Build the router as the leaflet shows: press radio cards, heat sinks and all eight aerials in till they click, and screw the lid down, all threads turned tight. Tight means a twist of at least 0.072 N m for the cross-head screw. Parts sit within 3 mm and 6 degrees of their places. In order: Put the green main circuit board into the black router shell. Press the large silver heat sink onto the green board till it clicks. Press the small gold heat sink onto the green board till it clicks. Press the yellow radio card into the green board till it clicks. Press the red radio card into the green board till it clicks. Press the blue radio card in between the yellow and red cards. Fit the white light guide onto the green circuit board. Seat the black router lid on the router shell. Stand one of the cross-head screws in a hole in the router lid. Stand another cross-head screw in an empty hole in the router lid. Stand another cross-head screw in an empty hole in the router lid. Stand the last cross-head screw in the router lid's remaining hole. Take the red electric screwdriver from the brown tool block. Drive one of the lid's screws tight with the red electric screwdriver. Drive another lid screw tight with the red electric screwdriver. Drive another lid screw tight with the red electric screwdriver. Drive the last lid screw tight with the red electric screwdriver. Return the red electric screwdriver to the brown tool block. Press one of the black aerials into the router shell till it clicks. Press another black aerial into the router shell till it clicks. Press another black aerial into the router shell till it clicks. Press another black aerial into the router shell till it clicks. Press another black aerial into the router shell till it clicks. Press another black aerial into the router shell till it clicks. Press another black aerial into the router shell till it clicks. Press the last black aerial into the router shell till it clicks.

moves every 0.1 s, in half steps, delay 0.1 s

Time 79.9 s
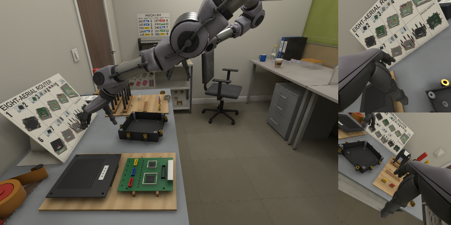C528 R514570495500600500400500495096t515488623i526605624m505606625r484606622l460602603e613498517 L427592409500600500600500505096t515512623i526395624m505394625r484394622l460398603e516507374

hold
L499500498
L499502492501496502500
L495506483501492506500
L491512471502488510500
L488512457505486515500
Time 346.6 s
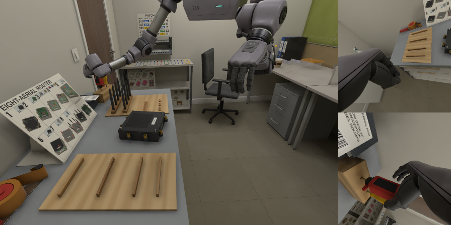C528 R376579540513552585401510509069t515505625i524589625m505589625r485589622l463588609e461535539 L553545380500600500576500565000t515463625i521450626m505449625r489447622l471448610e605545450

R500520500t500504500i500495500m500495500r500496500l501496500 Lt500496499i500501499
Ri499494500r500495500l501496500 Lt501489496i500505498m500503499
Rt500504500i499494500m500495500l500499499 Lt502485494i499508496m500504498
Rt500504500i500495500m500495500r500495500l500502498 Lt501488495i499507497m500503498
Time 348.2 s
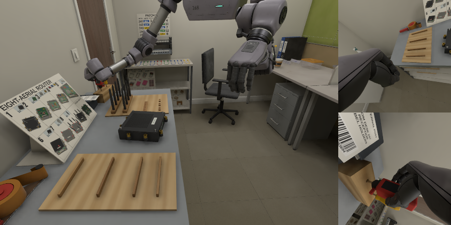C528 R376583539512552584401509509040t515512625i522568626m505566626r487566622l463588609e461535538 L553545380500600500576500565000t515459624i521449625m505450625r489449622l471448610e605545450

Rt500506499i500496499m500499499r500495500
Rt501521497i499488498m500496498l500499500
Rt502535492i499482495m500493496r500495498
R500498500t503539489i498481494m500490496r501494498l500498500
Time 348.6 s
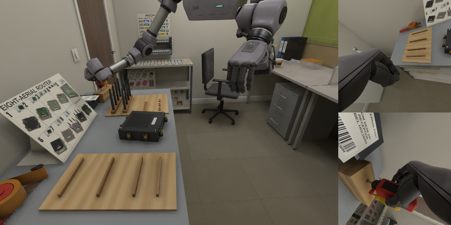C528 R376583540512552584401509509038t515513624i522567626m505565625r488563622l463587610e461535538 L553545380500600500576500565000t515459624i521449625m505450625r489449622l471448610e605545450

R500480500t503539489i498479493m500488496r501493497l500498500
R500456500
R497436501l500498500
R497424501r500494498
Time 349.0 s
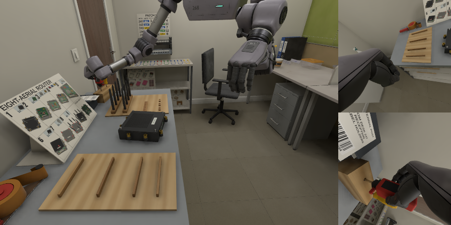C528 R377577539512552584401509509036t516514624i522566626m505565626r488563622l464585610e461535542 L554545380500600500576500565000t515459624i521449625m505450625r489449622l471448610e605545450

R498432499
R498446499t502539488l500499500
R500472500
R500486500
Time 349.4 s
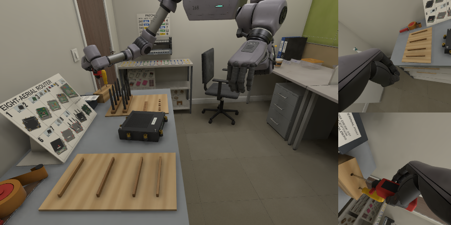C528 R376564539512552584401509509036t516515624i522566626m505565626r488563622l464583610e459533545 L554545380500600500576500565000t515459624i521449625m505450625r489449622l471448610e605545450

Rl500499500
hold
Lt500497499
R506492485501494498500 L488508514497504505500
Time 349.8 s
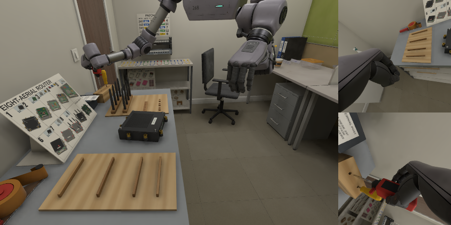C528 R377563539512552584401509509036t516515624i522567626m505565626r488563622l465582610e459533545 L554545380500600500576500565000t515459624i521449625m505450625r489449622l471448610e605545450

R516484463501482498500 L472518530491508511500
R526472437500460500500 L453534552482518524500t501496499
R530464414500438500500 L435546567471528539500
R535464405500424500500 L428556568469532547500
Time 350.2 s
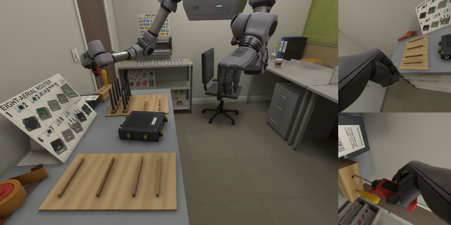C528 R381558526487552585403510479036t516515624i522567626m505565626r488563622l465582610e466537547 L543552390482598488582522553000t515459624i521449625m505450625r489449622l471448609e603549470

R536468399500418500500 L420564561471534552500
R538474395501416498500 L416570556476532551500
R540482394501414498500 L415574554483528548500
R545488390498412499500 L413576554486526545500t500497499
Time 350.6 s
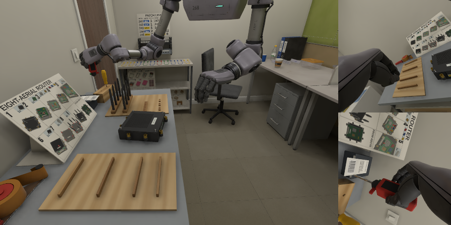C528 R387552502439551560435511425036t516515624i522566626m505565626r488563622l465582610e478542553 L523567402444581480576559526000t515459624i521449625m505450625r489449622l471448609e606549487

R549494395498416499500 L420572554489522540500
R552498394498416499500 L418572557492520539500
R553502397498416499500t501538489i498478492m500488495l500499500 L415572563494520536500t501497499
R555506400498418499500 L417570566495520534500t501496499
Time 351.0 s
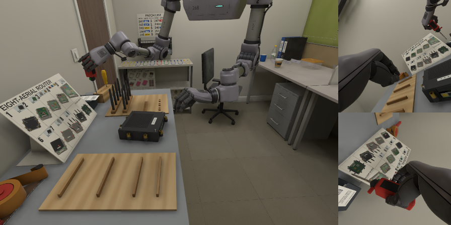C528 R398551477415552513491511401036t516515624i522566626m505565626r488563622l465582610e485544556 L504582415422561485560579511000t514459624i521449625m505450625r489449622l471448609e601549485

R559508402498418499500 L422566571497520530500
R560512408497418496500 L429562575499516527500
R559512414497420496500 L434558578500516525500
R560514417499420497500 L451548564498512520500
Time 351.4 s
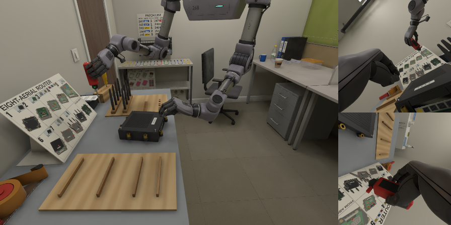C528 R411554456423552464548511413036t515515624i522566626m505565626r488563622l465581610e482543556 L488595432410543495543590503000t515459624i521449625m505450625r489449622l471448609e588548476

R562516418499418497500 L472534537498508512500t501497499
R563518423499416497500 L491526516500506504500
R567520425499412497500 L497522505
R568518430499412497500 L498522499
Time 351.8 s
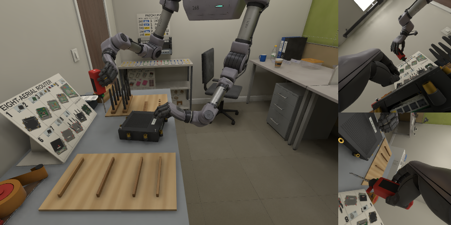C528 R427559437458552426590512458036t515515624i522566626m505565626r488563622l465581610e472541545 L484601438407538497538593501000t515459624i521449625m505450625r489449622l471448609e581546467

R566516438499412497500 L499520497
R557514451499420497500 L502512497
R548514463499430497500 L501506498
R530514480502454497500
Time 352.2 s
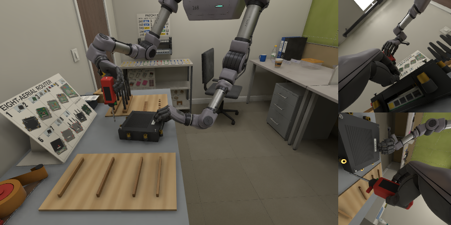C528 R441563426507552415598511515036t515515624i522566626m505565626r488563622l465581610e467536521 L484604437407538498538593501000t515459624i521449625m505450625r489449622l471448609e578544461

R515512490501474498500
R506508497501488498500 Lt500497499
hold
hold
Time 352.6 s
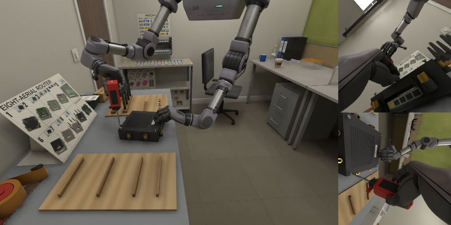C528 R444565425518552417596510527036t515515624i522566626m505565626r488563622l465581610e466534515 L484604438408538498538593501000t515459624i521449625m505450625r489449622l471448609e578544460

hold
L500502500
L500506500
L500508500
Li500503499
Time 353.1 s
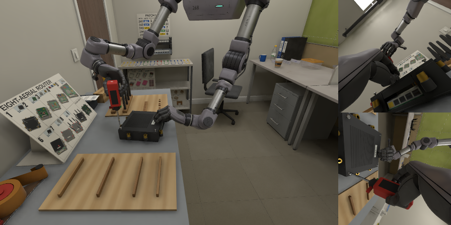C528 R444565425518552417596510527036t515515624i522566626m505565626r488563622l465581610e466534515 L484605438407538498538593501000t515457623i521448626m505449626r489449622l471448609e576543457

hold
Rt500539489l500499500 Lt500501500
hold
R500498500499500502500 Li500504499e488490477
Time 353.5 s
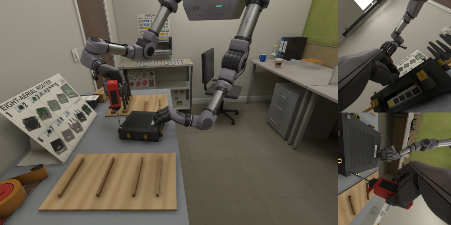C528 R444565424518552417596510527036t515515624i522566626m505565626r488564622l465581610e466534515 L484605437408538498538592501000t515455623i521446626m505449626r489449622l471448609e575543457

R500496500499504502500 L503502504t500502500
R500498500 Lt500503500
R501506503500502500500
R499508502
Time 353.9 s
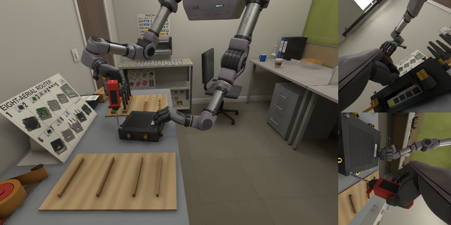C528 R444565424516552416596510525036t514514624i522566626m505565626r488564622l465580610e467534516 L483605437408538498538592500000t515454622i521445627m505448626r489449622l471448609e574542455

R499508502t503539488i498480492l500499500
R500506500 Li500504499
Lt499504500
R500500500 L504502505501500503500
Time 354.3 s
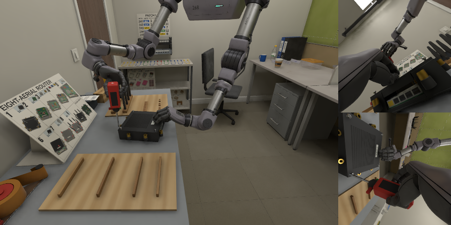C528 R444567424516552416596510525036t514514624i522565625m505565626r488564622l465580610e467534515 L483605437408538498538592501000t515454622i521445627m505448626r489449622l471448609e574542455

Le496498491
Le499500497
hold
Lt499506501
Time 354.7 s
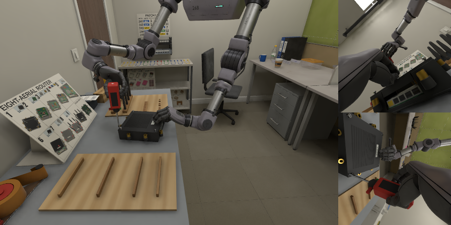C528 R444567424516552416596510525036t514514624i522565625m505565626r488564622l465580610e467535515 L483605437407538498538593501000t515453621i521445627m505448626r489449622l471448609e573541454

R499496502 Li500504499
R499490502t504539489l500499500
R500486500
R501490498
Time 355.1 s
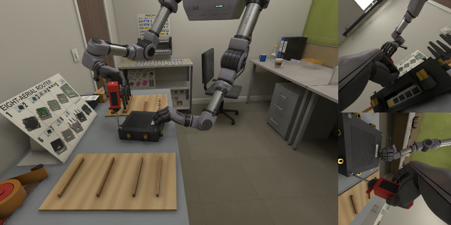C528 R444566424516552416596510525036t514514624i522566625m505565626r488564622l465579610e467535516 L483605437407538498538593501000t515452620i521444627m505448626r489449622l471448609e573541454

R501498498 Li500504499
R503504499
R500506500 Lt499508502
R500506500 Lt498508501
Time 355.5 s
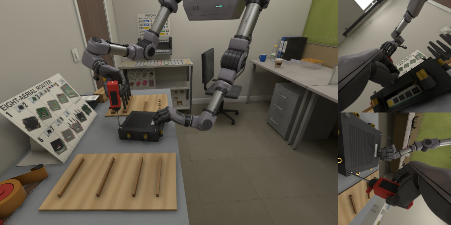C528 R444566424516552416596510525036t515514625i522566625m505565626r488563622l465579610e467535515 L483605437407538498538593501000t515452620i521444627m505448626r489449622l471448609e573541454

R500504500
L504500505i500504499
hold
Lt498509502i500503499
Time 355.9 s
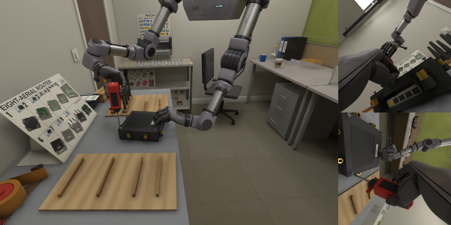C528 R444567424516552416596510525036t515514625i522566625m505565626r488563622l465579610e467535515 L483605437407538498538593501000t516451619i521444627m505448626r489449622l471448609e574542454

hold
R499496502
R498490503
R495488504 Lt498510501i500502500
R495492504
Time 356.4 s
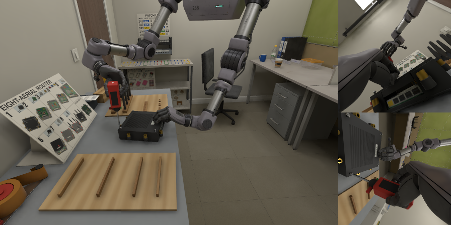C528 R444566424516552416596510525036t515514625i522566625m505565626r488563622l465579610e467535516 L483605437407538498538593501000t516451619i521444627m505448626r489449622l471448609e574542454

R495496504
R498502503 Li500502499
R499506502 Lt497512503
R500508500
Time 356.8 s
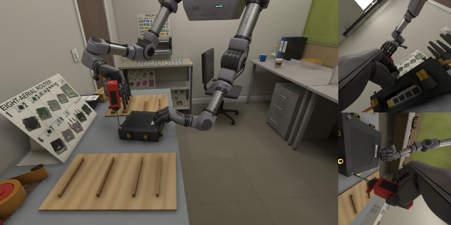C528 R444566425516552416596510525036t515514625i522566625m505565626r488563622l465579610e467535516 L483605437408538498538593501000t516450617i521443627m505449626r489449622l471448609e574542454

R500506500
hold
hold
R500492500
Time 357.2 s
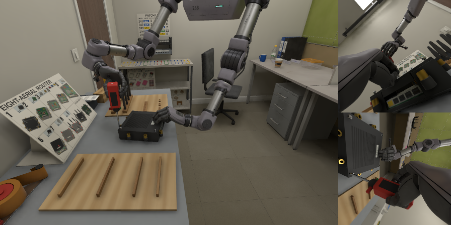C528 R444567425516552416596510525036t515514625i522566625m505565626r488563622l465579610e467535516 L483605437407538498538593501000t516450617i521443627m505449626r489449622l471448609e574542454

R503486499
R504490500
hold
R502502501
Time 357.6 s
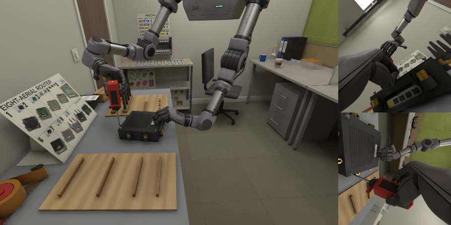C528 R444565425516552416596510525036t515514625i522566625m505565626r488563622l465579610e467535516 L483605437407538498538593501000t516450617i521443627m505449626r489449622l471448609e574542454

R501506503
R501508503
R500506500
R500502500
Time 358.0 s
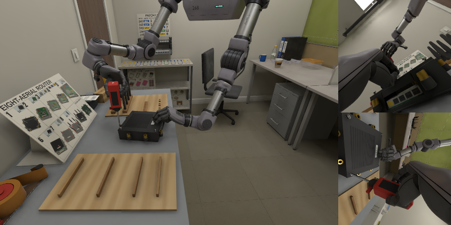C528 R444567425516552416596510525036t515514625i522566625m505565626r488563622l465579610e467535516 L483605437407538498538593501000t516451617i521443627m505449626r489449622l471448609e574542454

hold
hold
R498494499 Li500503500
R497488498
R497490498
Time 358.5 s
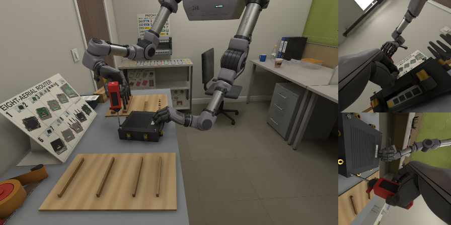C528 R444566425516552416596510525036t515514625i522566625m505565626r488563622l465579610e467535516 L483605437407538498538593501000t516451617i521443627m505449626r489449622l471448609e574542454

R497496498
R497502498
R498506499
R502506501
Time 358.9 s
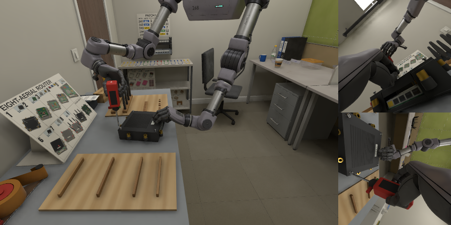C528 R443566424516552416596510525036t515514625i522566625m505565626r488563622l465579610e467534515 L483605437407538498538593501000t516451617i521443627m505449626r489449622l471448609e574542454

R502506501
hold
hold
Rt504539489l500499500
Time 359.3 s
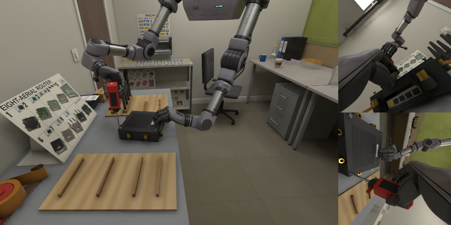C528 R443567424516552416596510525036t515514625i522566625m505565626r488563622l465579610e467534515 L483605437407538498538593501000t516451617i521443627m505449626r489449622l471448609e574542454

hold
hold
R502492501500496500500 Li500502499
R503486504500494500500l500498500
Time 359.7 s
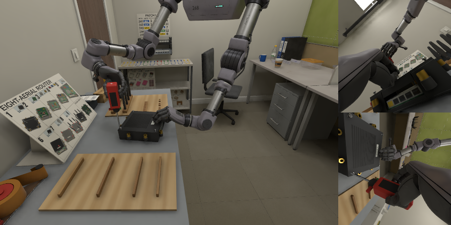C528 R444567424517552416596510525036t516514625i522566625m505564626r488563622l465578609e467534515 L483605437407538498538593501000t516451617i521443627m505449626r489449622l471448609e574542454

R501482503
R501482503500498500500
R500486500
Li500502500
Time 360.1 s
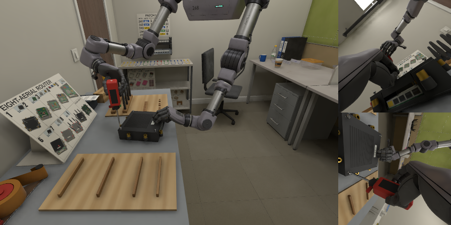C528 R444563424519552417595510528036t516514625i522566625m505564626r488563622l466576609e466534515 L483605437407538498538593501000t516451617i521443627m505449626r489449622l471448609e574542454

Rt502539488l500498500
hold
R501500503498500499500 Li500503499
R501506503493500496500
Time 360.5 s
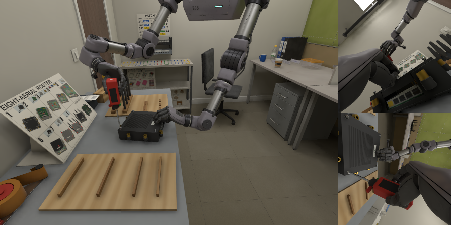C528 R444563424519552417595510528036t516514624i522566625m505565626r488563622l466575609e466534515 L483605437407538498538593501000t516451617i521442628m505449626r489449622l471448609e574542454

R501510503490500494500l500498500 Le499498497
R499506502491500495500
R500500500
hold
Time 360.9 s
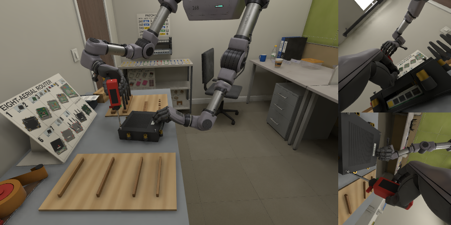C528 R444564425521546414596509528036t516514624i522566625m505565626r488563622l466573609e465534516 L483605437407538498538593501000t516451617i521443627m505449626r489449622l471448609e573541453

Rl500498500
hold
R502504501500504500500
R504508500500508500500t501539488l500498500
R503510502
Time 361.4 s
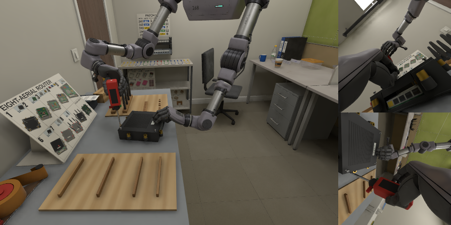C528 R444565424519546413596509526036t516514624i522566625m505565626r488563622l467571609e466535517 L483605437407538498538593501000t516451617i521443627m505449626r489449622l471448609e573541453

R502510501
R500510500t501539489l500498500
R500508500
hold
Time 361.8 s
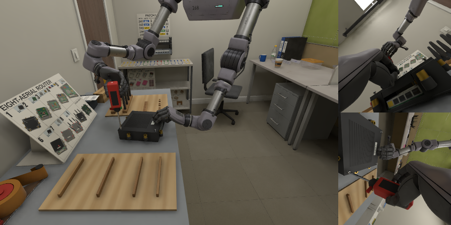C528 R444566424518546413597509524036t515514625i522566625m505565626r488563622l467569609e466535517 L483605437407538498538593501000t516451617i521443627m505449626r489449622l471448609e573541453

Rl500498500
hold
hold
R501510503l500497500
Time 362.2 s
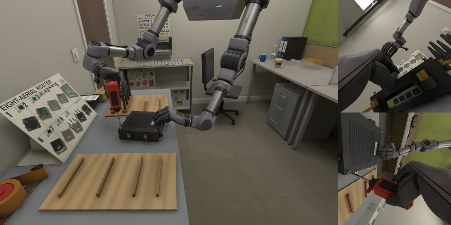C528 R444567424518546413597509524036t515514625i522566625m505565626r488563622l468567609e466535517 L483605437407538498538593501000t516451617i521443627m505449626r489449622l471448609e573541453

R501514503
R501516503
R500518504503502502500t503540488l500497500
hold
